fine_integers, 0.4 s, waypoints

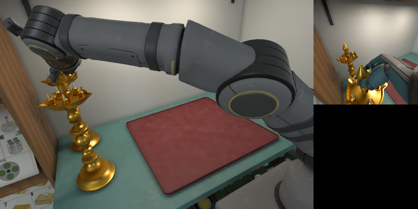R 500 454 1254, 55 54 -64, 70 -71 0, 16, tips 11 19 104, 14 58 105, 5 38 53. Base. Camera -20 394 1378, 82 -33 -47, -42 -90 -10
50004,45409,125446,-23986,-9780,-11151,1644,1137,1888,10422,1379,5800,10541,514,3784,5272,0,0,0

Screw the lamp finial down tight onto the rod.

50028,45379,125440,-24072,-9662,-11296,1833,1142,1716,10423,1364,5992,10549,514,3786,5262,13,-1,3
